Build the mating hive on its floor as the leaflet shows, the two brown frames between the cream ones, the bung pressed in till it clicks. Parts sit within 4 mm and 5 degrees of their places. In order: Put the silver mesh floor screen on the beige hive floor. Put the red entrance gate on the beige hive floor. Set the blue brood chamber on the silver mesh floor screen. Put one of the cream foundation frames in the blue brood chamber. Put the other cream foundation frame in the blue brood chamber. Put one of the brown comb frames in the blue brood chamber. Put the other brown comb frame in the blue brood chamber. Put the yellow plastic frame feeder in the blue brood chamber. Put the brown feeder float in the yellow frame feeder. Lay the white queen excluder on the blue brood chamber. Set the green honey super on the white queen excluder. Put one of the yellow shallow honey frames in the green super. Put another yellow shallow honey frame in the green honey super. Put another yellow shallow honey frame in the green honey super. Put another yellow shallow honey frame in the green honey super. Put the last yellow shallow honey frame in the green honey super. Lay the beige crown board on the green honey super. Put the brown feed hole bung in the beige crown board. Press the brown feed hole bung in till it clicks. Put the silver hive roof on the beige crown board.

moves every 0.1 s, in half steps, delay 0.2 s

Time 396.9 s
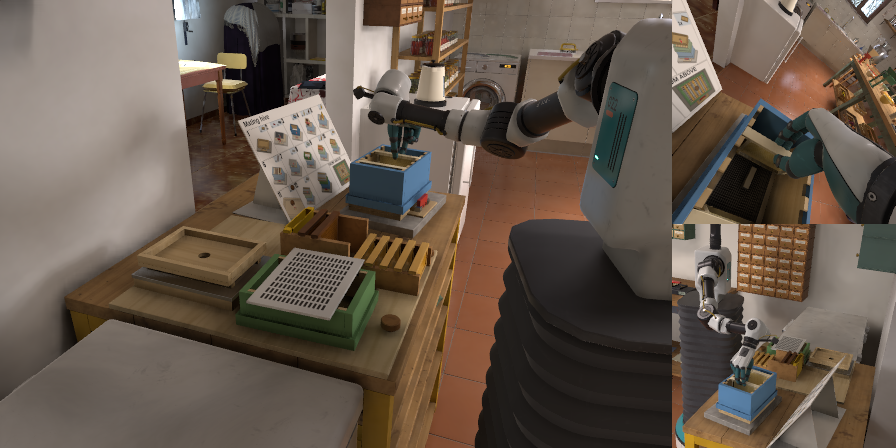C525 R546603592498600503548499588012t514532625i523560626m506560626r490543556l478542551e593566512

Rm500503500
Ri500501500m500501500r500499504l501498502
Rt501501499m500499499l500499503
R503486497t501501500i501499499r500498507l501498506
R503468497l500500504
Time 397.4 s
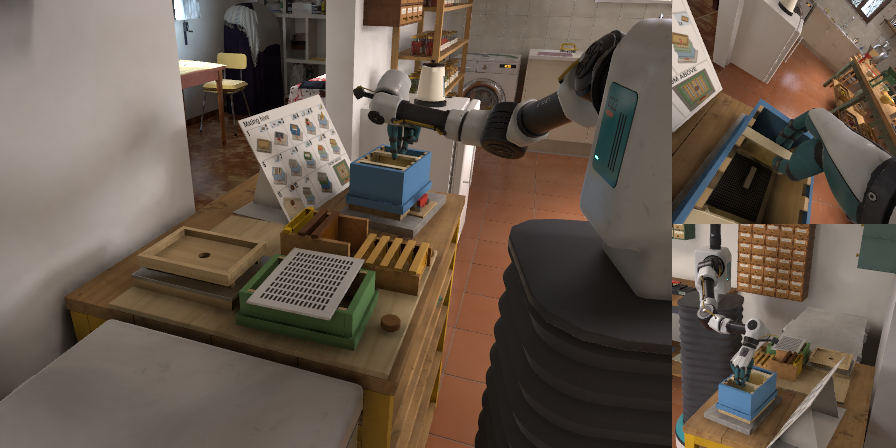C525 R545603592498600503548499588019t514530625i523564626m506564626r490542558l478541552e593566512

R494456489500496498500r500500503
R479452475500486498500r500500502l500500502
R464462458499474496500r500500502
R454474445499464494500
R450486436497460495500r500500502l501500501
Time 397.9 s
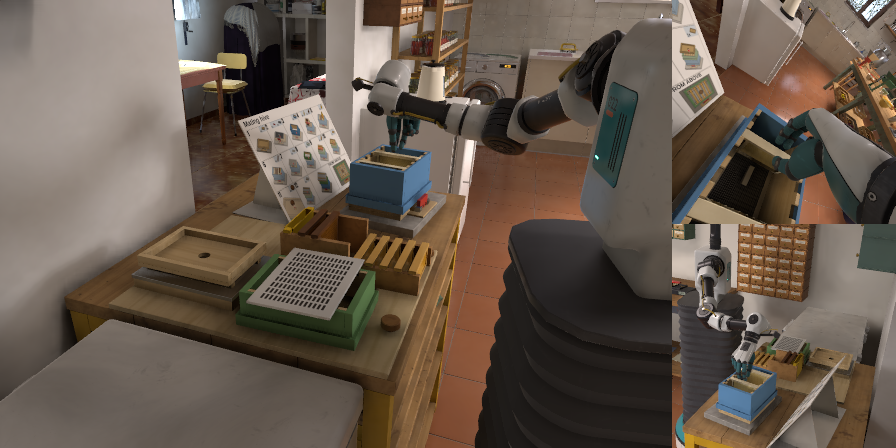C525 R543595589499600503542498591017t515531625i523563625m506563625r490541564l478540557e595564513

R449492434497460495500r500499501
R451494432497462495500
R452498430497460495500l500499501
R454500429498460498500
R456502427498460498500
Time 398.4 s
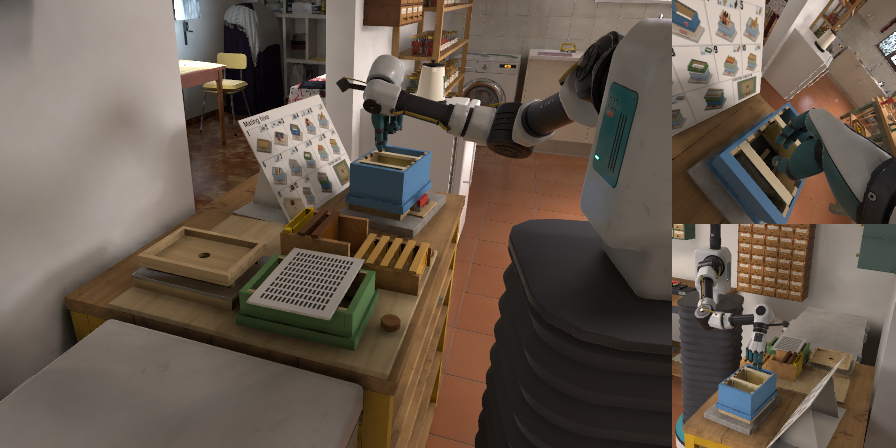C525 R530593573503600501509498600017t515531625i523563625m506563625r490540566l479540559e596568511

R457502425496460499500
R459506426496460499500
R461508424498460500500
R463510423498460500500
R465510423498460500500
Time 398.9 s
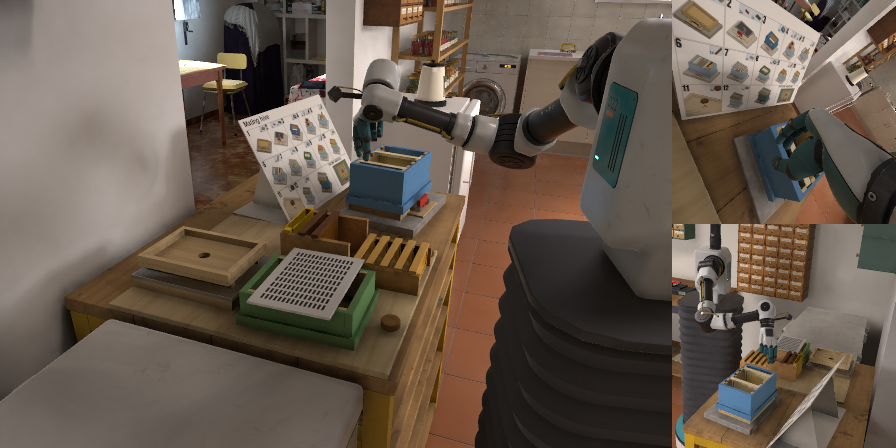C525 R519595555505600501473500596017t515531625i523563625m506563625r490540566l479539560e597574508

R466512421498460500500
R468512421498460500500
R470514422498460502500
R472516422498460502500
R474518423498460502500
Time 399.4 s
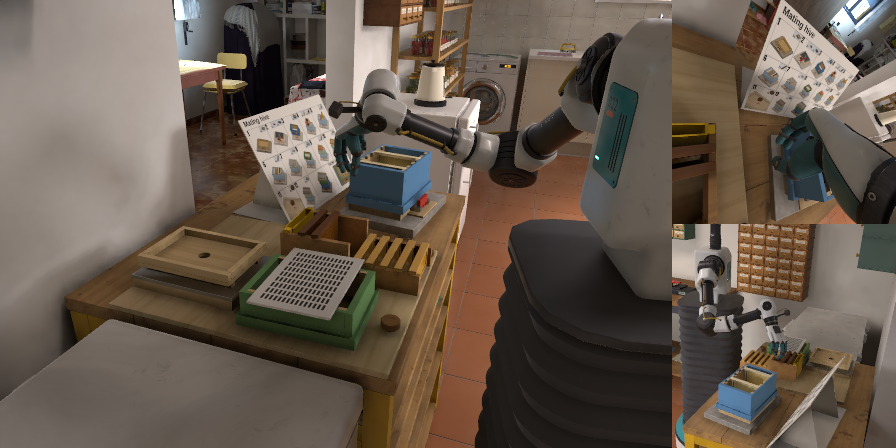C525 R510599535505600502441502581017t515531625i523563625m506563625r490540566l479539560e596582501

R474516423497460503500
R476518421497460503500
R478518422497460503500
R478518422497460503500
R480514432497466503500
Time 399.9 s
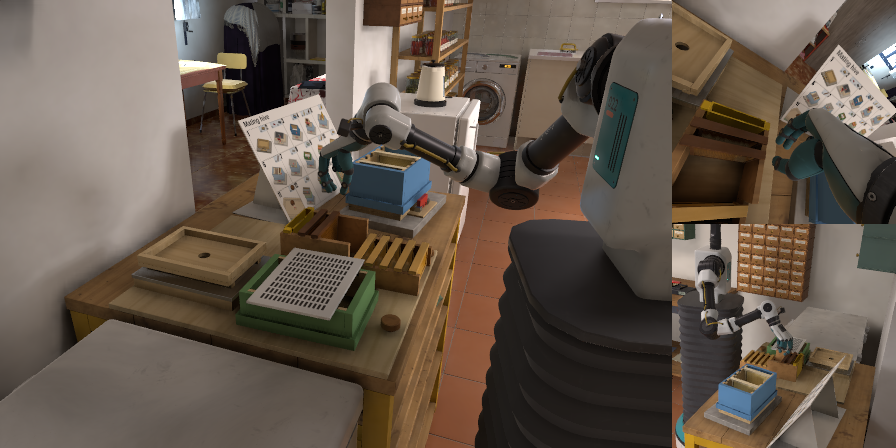C525 R503604516502600501416501555017t515531625i523563625m506563625r490540566l479539560e594591492

R485510448499474504500
R491504467500484502500
hold
hold
R500498498
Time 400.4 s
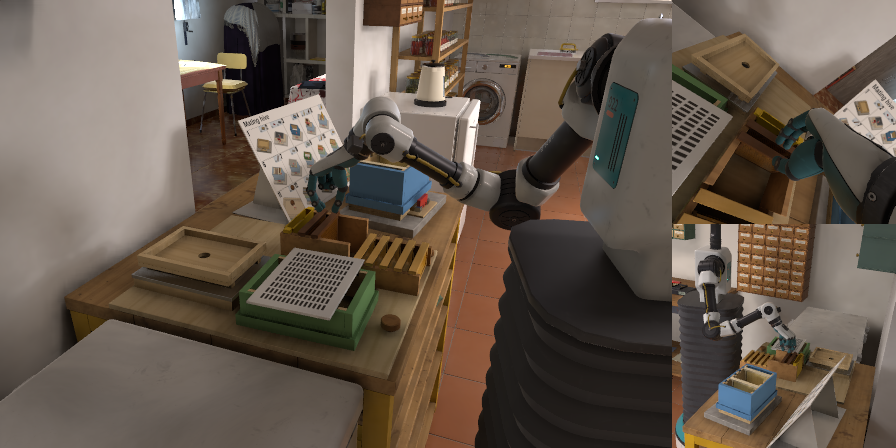C525 R499607503500600501406500533017t515531625i523563625m506563625r490540566l479539560e593595485

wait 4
R500496498
hold
R500496500
hold
hold
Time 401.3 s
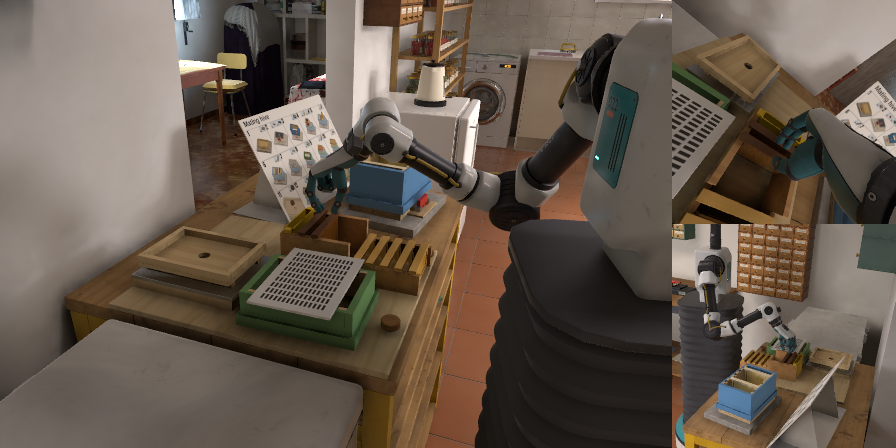C525 R499607503500600500406500533017t515531625i523563625m506563625r490540566l479539560e593595485

hold
R499514496500502500500
R497530495
R499538496500502500500
R501532496500502500500
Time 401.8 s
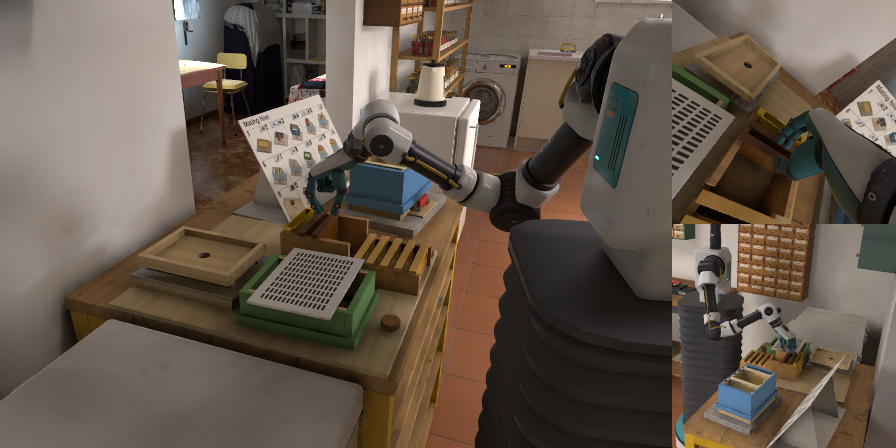C525 R499610503500600500406500534017t515531625i523563625m506563625r490540566l479539560e593596483

R505520497
R510508494
R510504494
R507502495
R505500497
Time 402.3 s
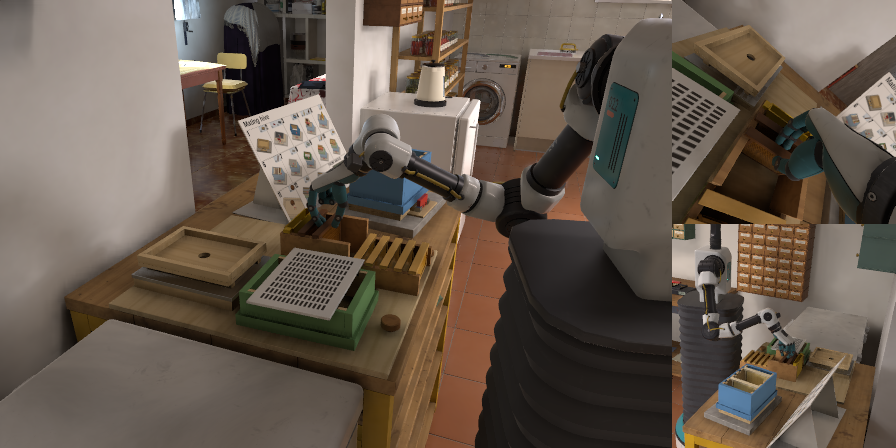C525 R500616502500600500406500535017t515531625i524563625m506563625r490540566l479539560e596598481

hold
hold
hold
Rt500506500i500496500m500495500
hold
Rt500506500i500495500m500495500
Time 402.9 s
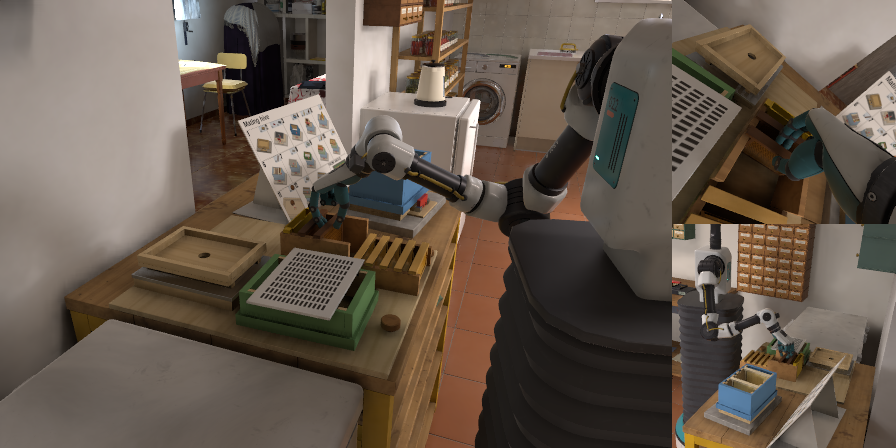C525 R500616502500600500406500535016t515531625i524563625m506563625r490540566l479539560e596598482

Rt500506498i500498499m500498499
Rt501516494i499493497m500493496r500501498l500501498
Rt503525489i498489495m499489494r500500497l501500497
R500488498t503528488i498487495m499488494l501501497
R498472498t503527489r500500497l501501497
R498446498t503526489m499487494r500500497
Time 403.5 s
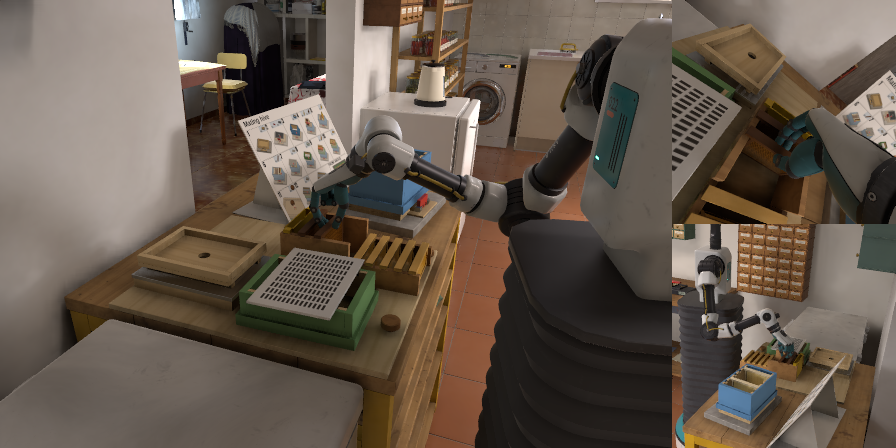C525 R500616502500600500406500535010t515535624i524561625m506560625r490540564l479539557e596598482

R499424496l500500498
R500408498r500500497l500500498
R500402498
R503408517500508500500r500501497l500501498
R506422548502522500500
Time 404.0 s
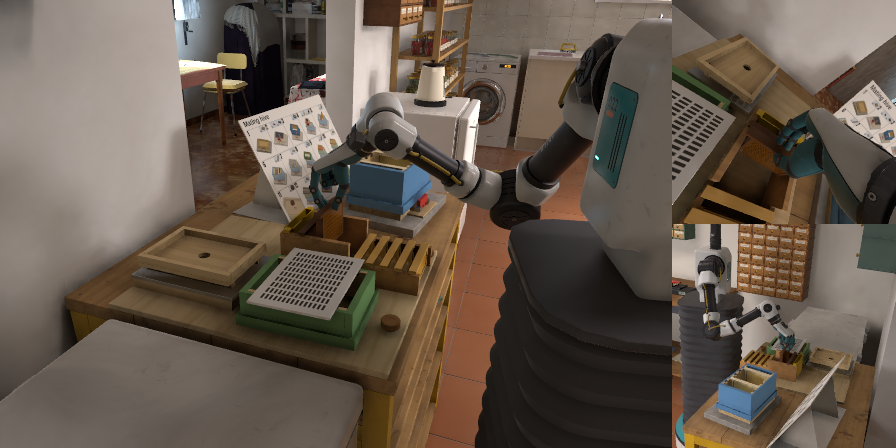C525 R500600502500600500406500535010t515535624i524561625m505560625r490540560l479540554e591592489

R508436575504532501500
R510448586506538499500r499501499l500501498
R514458589504540499500
R514464587504540501500
R518466586504540501500i497487495r500501499
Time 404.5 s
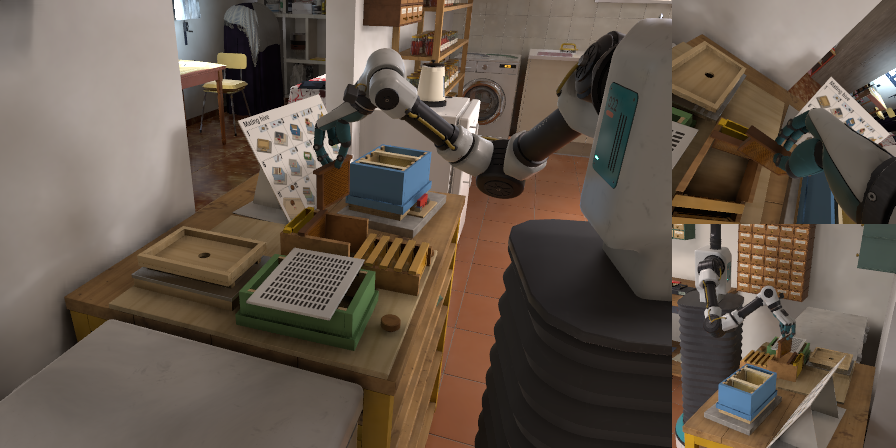C525 R502583518500600503417499556010t515535624i524561625m505560625r490541557l478541552e588580501

R521470582504540501500
R523472583502540500500
R526474581502540500500
R530476578502540502500
R533478577502540502500
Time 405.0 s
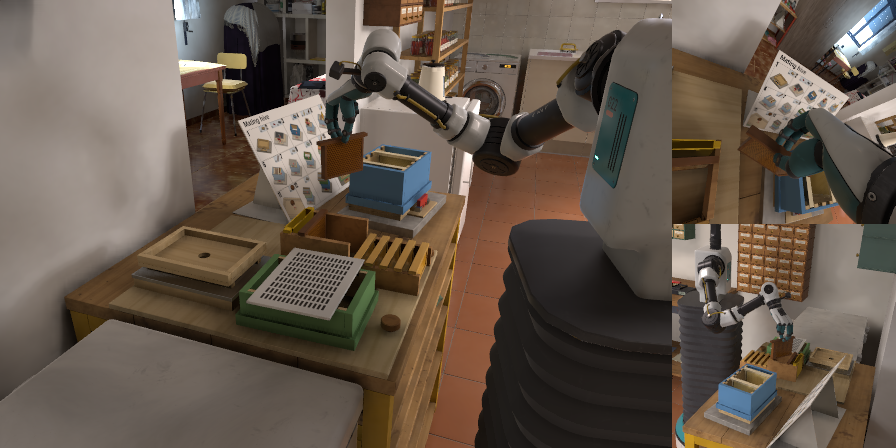C525 R507576541501600504442497582010t515535624i523561625m505560625r490542556l478542551e588571508

R537480575502540500500
R538482570502538500500
R534486559502532500500
R529488545502526500500
R519492525502516500500
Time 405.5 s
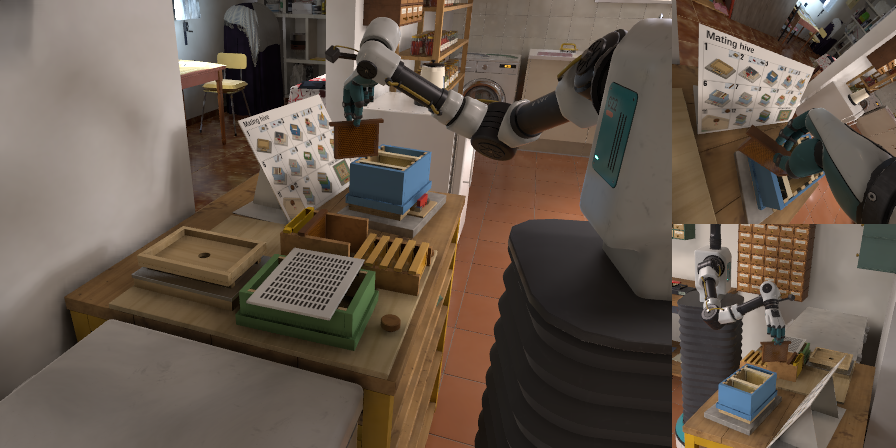C525 R516572561501600504474496596010t515535624i523561625m505560625r490542556l478542551e588565511

R510492508502508500500
R502494498
hold
Rt502526489r500501499
R500496498
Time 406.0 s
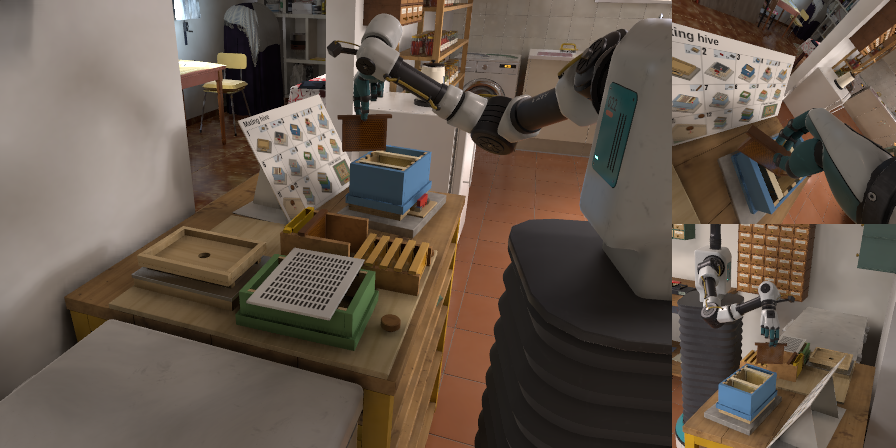C525 R520571566501600504484496599010t515535624i523561625m505560625r490542556l478542551e588564512

hold
hold
hold
B501504500
B503515501
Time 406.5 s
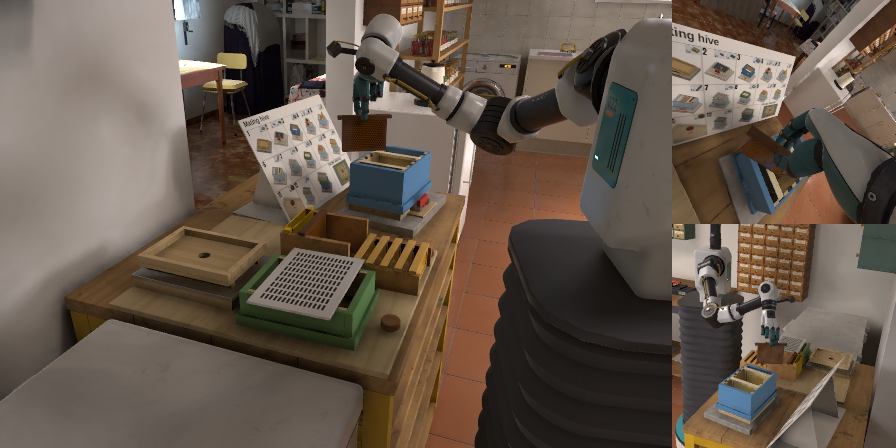C525 R520571566501600505483496599010t515535624i523561625m505560625r490543556l478542551e588564512

B506528502
B506532502
B505524501
hold
hold
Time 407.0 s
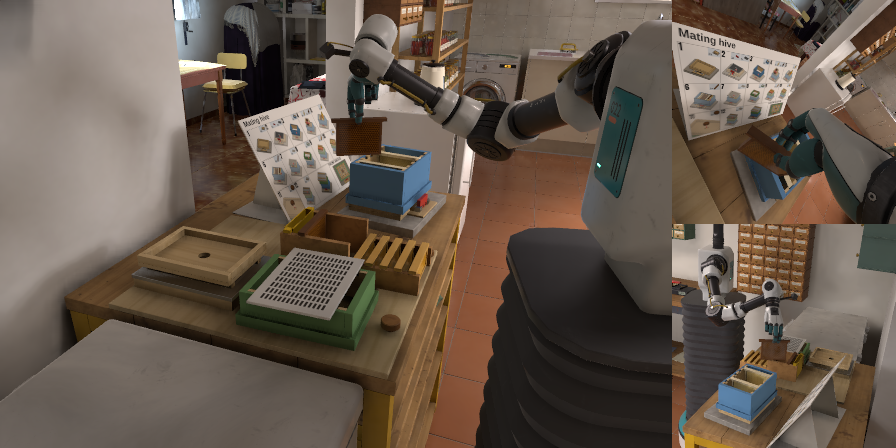C525 R514570552501600505483495598010t515535624i523561625m505560625r490543556l478542551e583564500

hold
hold
hold
hold
hold
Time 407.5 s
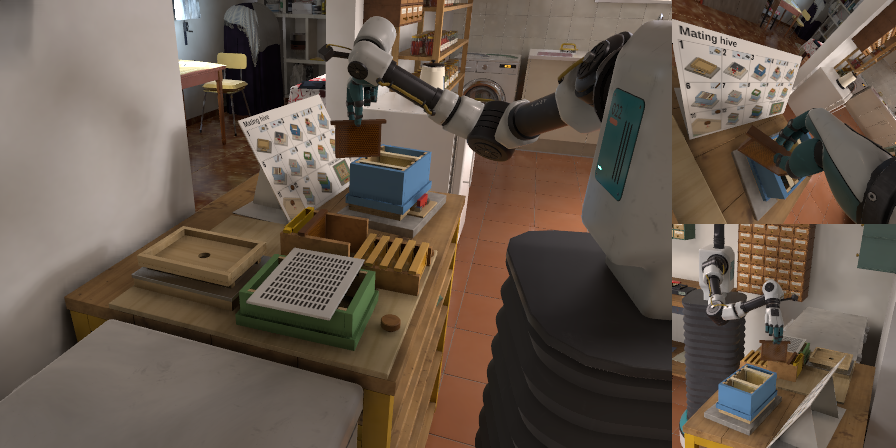C525 R515572556501600504483496598010t515535624i523561625m505560625r490543556l478542551e584564501

hold
hold
hold
R509498508500506500500
R517498516500514500500
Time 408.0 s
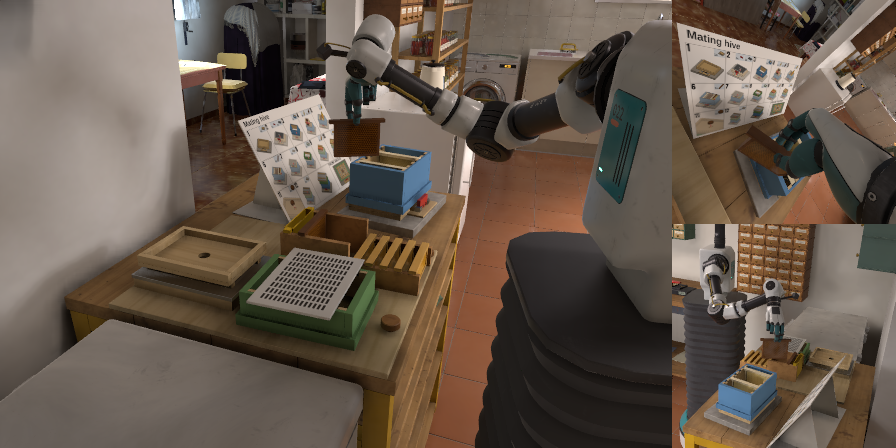C525 R515571554501600504483496598010t515535624i523561625m505560625r490543556l478542551e583564500

R528500531500524500500
R536502541498530500500
R541504548498534500500
R545506548498536500500
R545508548500536500500
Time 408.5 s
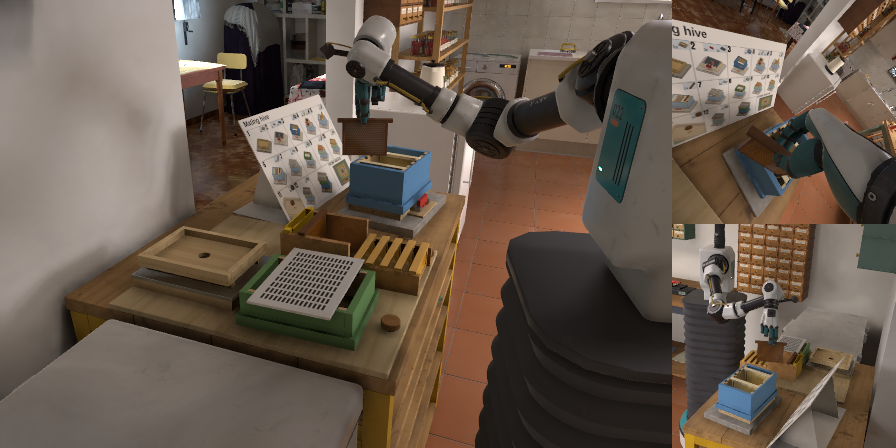C525 R522572563502600503504497600010t515535624i523561625m505560625r490543556l478542551e583562501

R547510547500536500500
R544512542500536500500
R543512538500534500500
R534510530500526500500
R528506520500518500500
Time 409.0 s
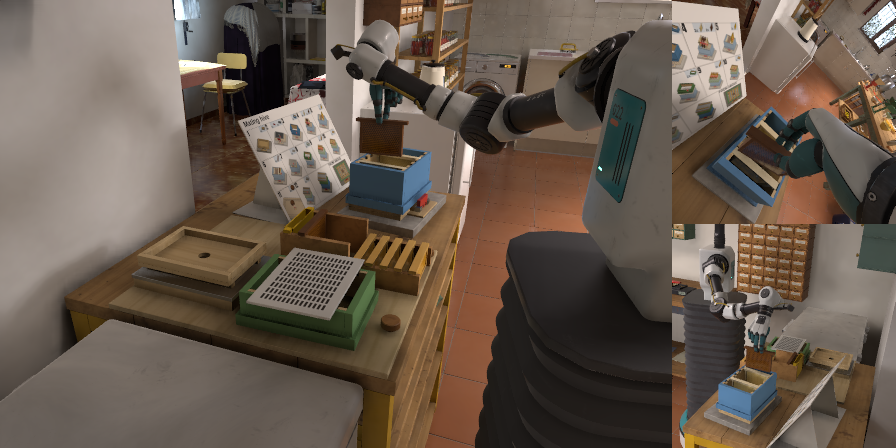C525 R533576575502600500535499594010t515535624i523561625m505560625r490543556l478542551e579560501

R515502507
R506496499
R503494497
hold
hold
R503496497500502500500
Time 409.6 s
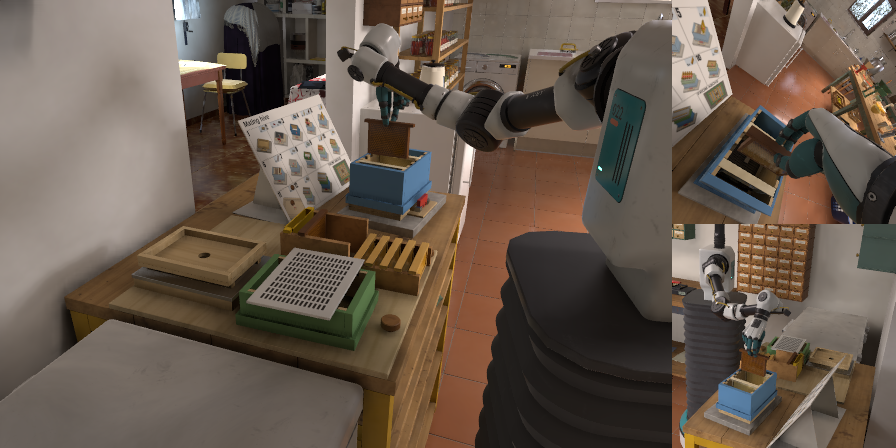C525 R536577579502600500542499591010t515535624i523561625m505560625r490543556l478542551e578559501

Rt501525489
R501496496
hold
hold
hold
hold
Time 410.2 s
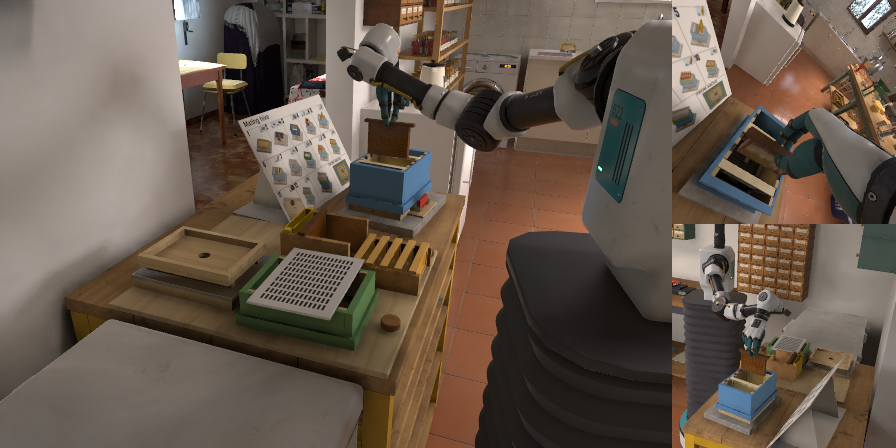C525 R536577579502600500543499590010t513535624i523560625m505560625r490543556l478542551e578559501

hold
R503496495
hold
hold
Rt503525490
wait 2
R504512493502502500500
R502532490504506501500
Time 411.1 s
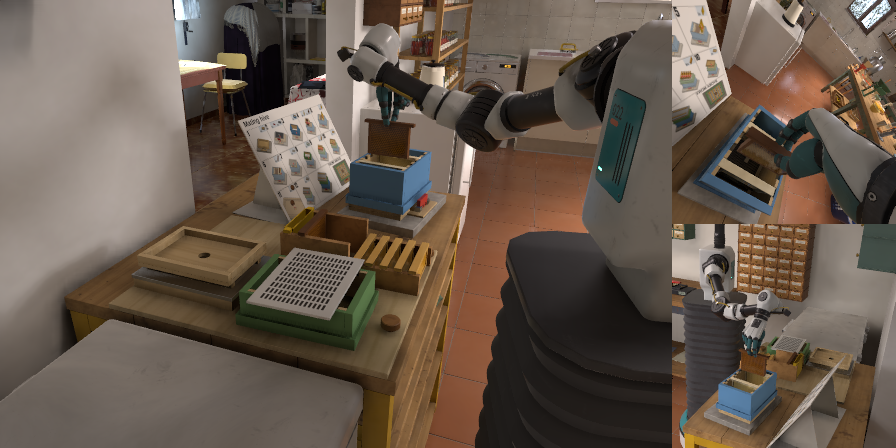C525 R536577578502600500543499590010t514535624i523560625m505560625r490543556l478542551e578559501

R502552492
R501562494
R501568496
R501566496
R501556496
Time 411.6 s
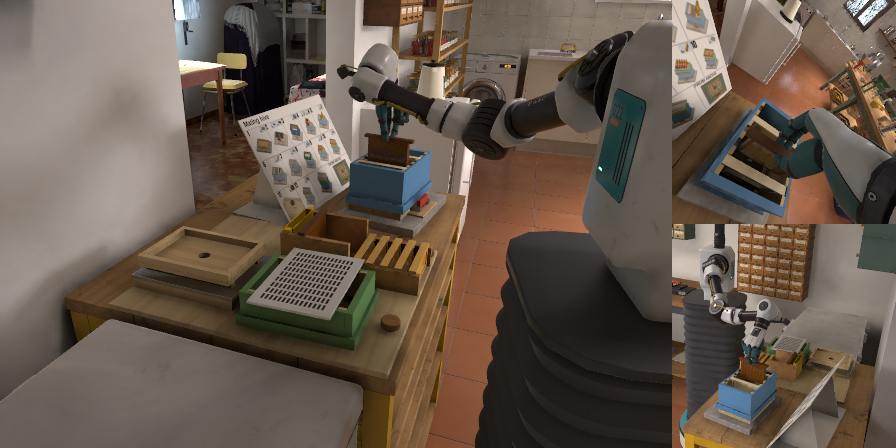C525 R537591578502600502546498589010t514535624i523560625m505560625r490543556l478542551e582564500

R503540497
R503518497
R503504497
hold
hold
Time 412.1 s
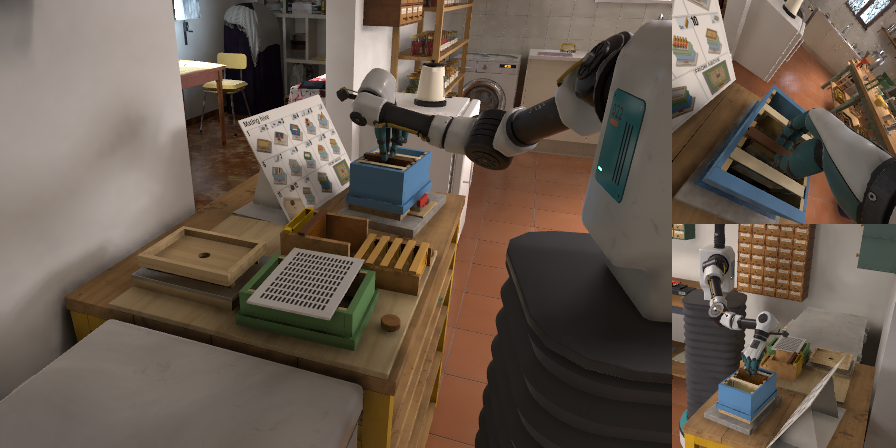C525 R537601578502600502546498589010t514535624i523560625m505560625r490543556l478542551e582568498

hold
Rt504526490
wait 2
R497496495
R491498492
R493502492500500498500
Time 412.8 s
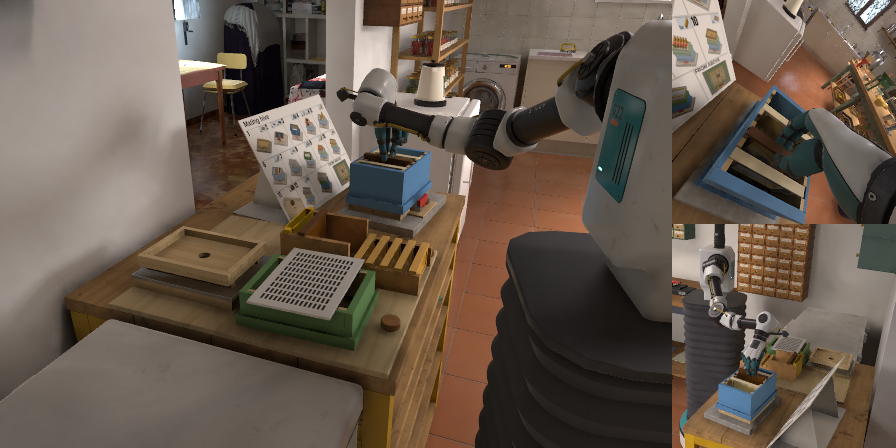C525 R536601578502600502546498589010t514535624i523560625m505560625r490543556l478542551e582568498

R499504496
R502502500
R505502503
R507502506
R507504506
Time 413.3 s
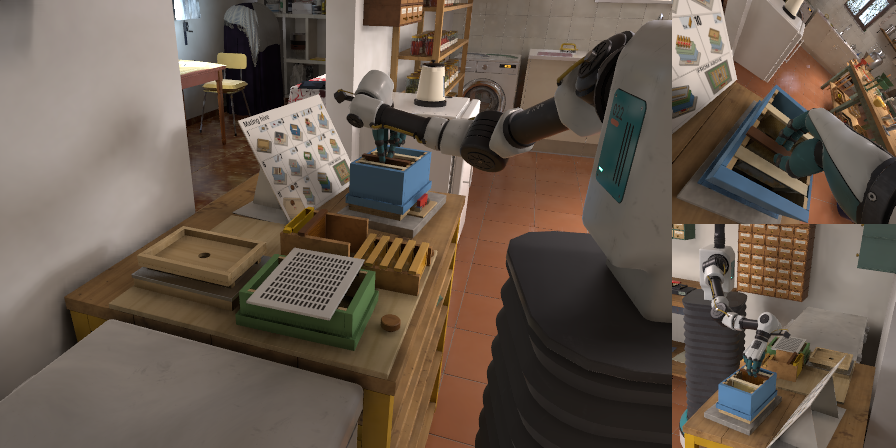C525 R535602578503600502546497589010t514535624i523560625m505560625r490543556l478542551e580568497

R510502500
R511500494
R510502492
R502500490
R501500488
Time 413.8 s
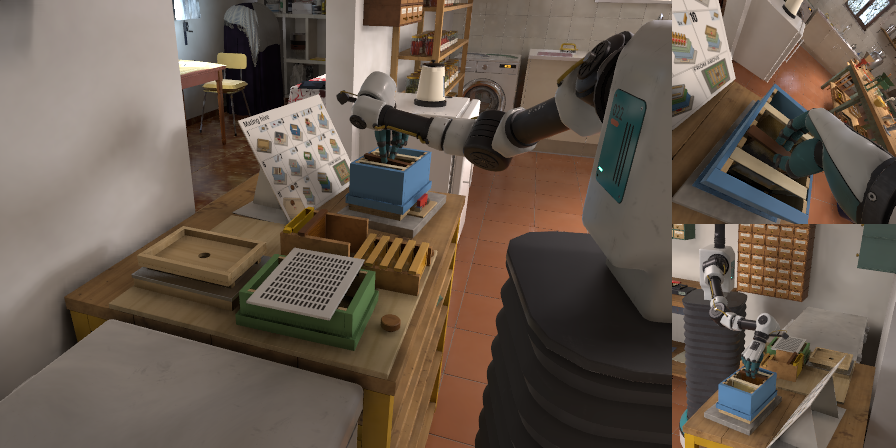C525 R537603578503600502545497589010t515535625i523560625m505560625r490543556l478542551e582568498

R499500487
R501500494
R502498500
R500496500
R498494500
